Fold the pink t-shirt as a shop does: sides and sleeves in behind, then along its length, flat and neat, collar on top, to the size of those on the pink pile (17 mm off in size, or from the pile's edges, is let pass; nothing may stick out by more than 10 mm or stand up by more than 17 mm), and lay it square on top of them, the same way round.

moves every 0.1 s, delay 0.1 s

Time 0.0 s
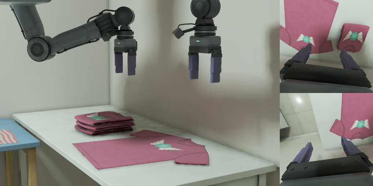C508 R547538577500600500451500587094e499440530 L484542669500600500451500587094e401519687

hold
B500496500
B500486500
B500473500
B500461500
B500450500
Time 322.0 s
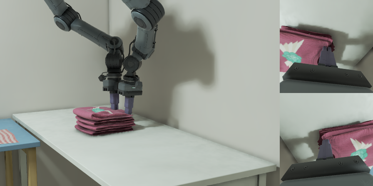C508 R485590711491599504417495444000e505486643 L469590735501599489583506556002e411488776

hold
hold
hold
L500500500
hold
hold
hold
L500500500
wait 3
R500501500500500499510 L500500500500500500512
R500501500500500499508
R500501500500500500500
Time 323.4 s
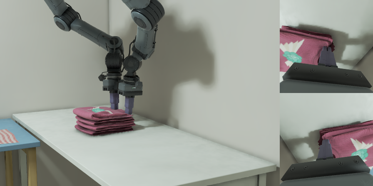C508 R485590711491600504417495444000e505486643 L469589735501599489583506556002e411488776

hold
L500501500
hold
hold
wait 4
R499499500 L500500500
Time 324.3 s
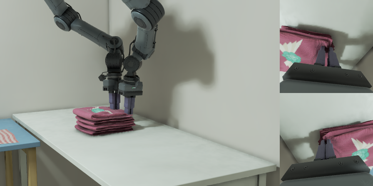C508 R485590711491600504417495444006e505486643 L469590736501599489583505556014e411488776

R499498500 L500499500
R500496500 L500497501
R500495500 L500496501
R500493500 L500494500
R500492500 L500493500
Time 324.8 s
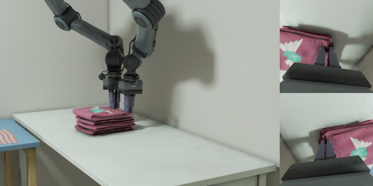C508 R485588711491600504417495444006e506485643 L469588736501599489583505556014e410487777

R501491500 L500492500
R501490501 L500490500
R499488500 L500488499
R497487498 L498487498
R497490497 L497490498
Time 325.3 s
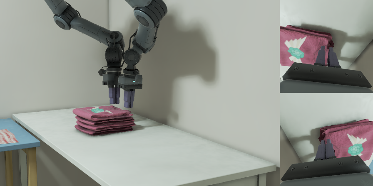C508 R485582711491600504417495444006e508484642 L469583735501599489583505556014e410486779

hold
L500499500
hold
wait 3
L500500499
hold
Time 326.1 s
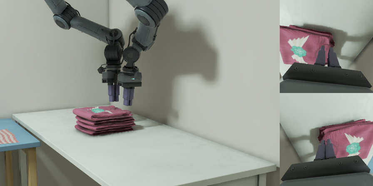C508 R485581710491600504417495444006e508483641 L469581735501599489583505556014e409485780

hold
hold
R497494498500500500540 L497495498500500500540
R493489496500500500540 L493490495500500500540
R491490494501500499540 L490491494500500499540
R489494493501500499540 L489493493501500498540
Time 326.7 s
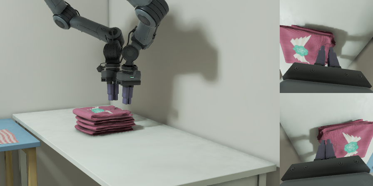C508 R483578710491600504417495444006e509483640 L467578734501599489583505556015e408485780

R487496491501500499540 L486495492501500498531
R485495490502500499537 L484495490
R483496488502500499500 L482496489501500499500
R481497487501500499500 L481497488501500498500
R480497487501500499500 L479498488
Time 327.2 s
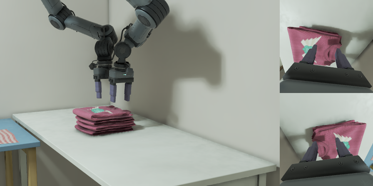C508 R476575704493600507417499444060e509484634 L459575729504600491583502556060e402486782

R480498487501500499500 L478498488501500499500
R481499487501499499500 L480498487501500498500
R482499488e498502495 L480499488
R483499489501500499500 L482500490500500499500
R486500490 L485500491
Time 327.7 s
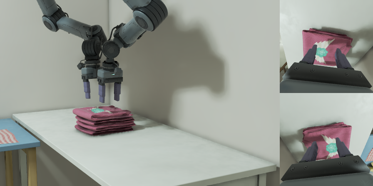C508 R465574697495599509418501443060e507486629 L448574722507599492583499556060e395488783

R490500493 L491500494
R497500499 L497500499
hold
L500500500
R499500500
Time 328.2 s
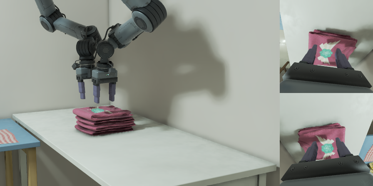C508 R461574695496599510417502444060e506487627 L444574720508599492583498556060e392489783

R497502499 L499502498501500499500
R494505499 L497504497
R492507498 L494506495501500499500
R492507499499500500500 L494507496502500498500
R492508499 L495508496502500498500
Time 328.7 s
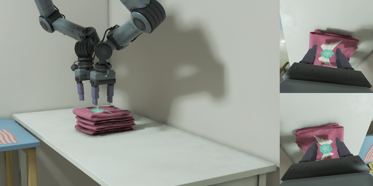C508 R459575694496599510418502443060e505489627 L443575719508599493583497556060e391490782

R492509499 L495508496502500498500
R494510498 L496508496502500498500
R495511498499500499500 L496509497502500498500
R497512500 L498510498502500498500
R499513500 L499510500
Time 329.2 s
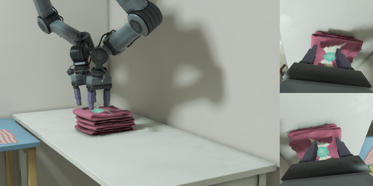C508 R455581693497600508417502444060e502491629 L440580716512599498582491556060e389491781

R501514499 L500511499e504499501
R500513500 L500511500
R499510501 L500510500
R499507500 L499509500
R500504499 L500506499
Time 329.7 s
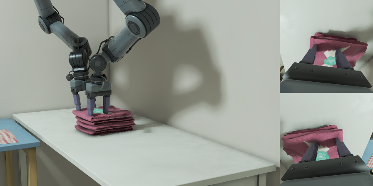C508 R455588693497600508417502444060e500492629 L440586716513599499582490556060e390491781

R501502499 L500503500
R501501498
R501501498 L499501499
R502501498
R502501498 L500501499
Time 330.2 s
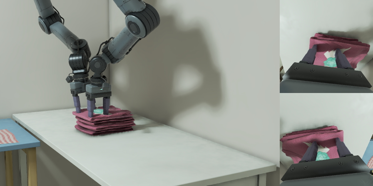C508 R455589693497600508417502444060e500492629 L440588716513599499582490556060e390491780

hold
R501501498
hold
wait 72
R501499499 L500499500
R501497499 L500497500
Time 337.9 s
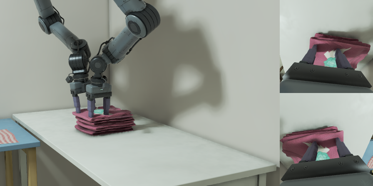C508 R455589693497600508417502444060e501492628 L439588716513599499582490556060e390491780

R501495499 L500495500
R501493500 L500494500
R500491500 L500493500
R500490500 L501491500
R500489500e504496501 L500490500
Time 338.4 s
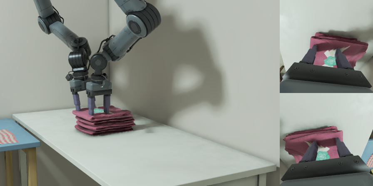C508 R455586692497600508417502444060e501492628 L440585716513599499582490556060e390491781

R501489500 L500490501
R500493501 L501493501
R500498500 L500498500
hold
hold
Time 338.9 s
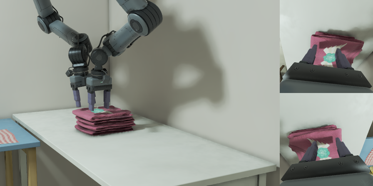C508 R456581692497600508417502444060e503490628 L440581716513599499582490556060e389491781

R503493499500500500532 L500493503500500500532
R507486498 L501486507
R510484498500500501500 L502484511
R512485497 L502485512499500501500
R513487497499501501500 L503487512498500502500
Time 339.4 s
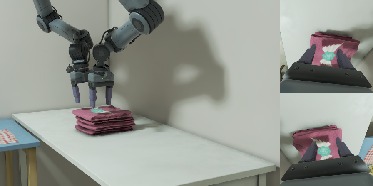C508 R458577692496600508417502444070e505489626 L440577719513599499582490556076e388489783

R514488499499501502500 L505488513498500503500
R515490499499500502500 L506489514497500504500
R517491500499500502500 L507491514497500504500
R517492500 L507492515497500504500
R517493500499500502500 L507493514498500503500
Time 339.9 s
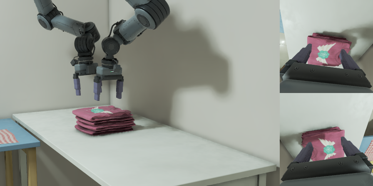C508 R465571691494600507417499444092e509485624 L442570725509599494583496556092e389486787

R516494501 L507494514498501503500
R516495501500500501500 L507495513498500503500
R514496500500500501500 L507496512498500502500
R512497500499500501500 L506497509498500502500
R507498501 L504498506
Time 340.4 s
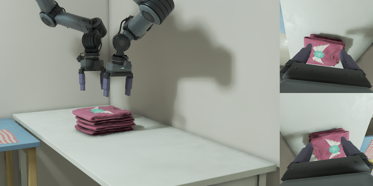C508 R475567691491599506417496444092e512481622 L446567733503599489583504556092e391482790

hold
hold
hold
R499497498 L498497500
R497492497 L497492499e501495505
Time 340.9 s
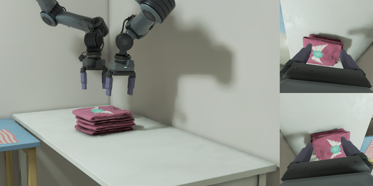C508 R477566691490599505417495444092e513480622 L447566735502599488583505556092e392482790

R496489497e505494499 L496489498e505490508
R496487497e509490502 L495487498e507487509
R496485496e511486503 L494485498e507486510
R496484495e512484504 L494484498e508485510
R495483495e512483505 L494484498e509484510
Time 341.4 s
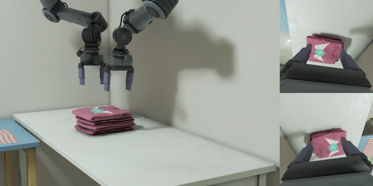C508 R475560689490599505417495444092e516476623 L445560734502599489583505556092e394476794

R495483495e512483506 L493484498e509483509
R494484496e512482507 L493483497e509483509
R494484496e511481508 L494484497e510483508
R495485496e510481508 L494485497e510484508
R496486496e509482507 L494486498e510484507
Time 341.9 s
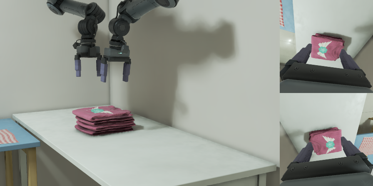C508 R472551687490599506417495444092e523466626 L441551732502599489583505556092e399467799

R496488496e507485506 L495488498e508486505
R497491497e505488504 L497490499e506489504
R498495498e503493502 L498495499e504494502
hold
hold
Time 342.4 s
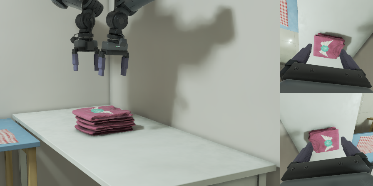C508 R470545685490599505417495444092e526459629 L439545732502599489583505556092e402461802

hold
hold
hold
hold
hold
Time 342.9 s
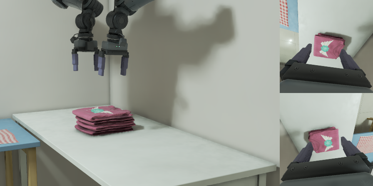C508 R470545685490599505417495444092e526459629 L439545732502599489583505556092e402460802

hold
hold
hold
hold
hold
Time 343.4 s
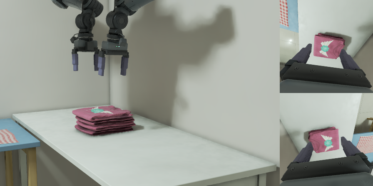C508 R470545685490599505417495444092e526459629 L439545732502599489583505556092e402461802

done
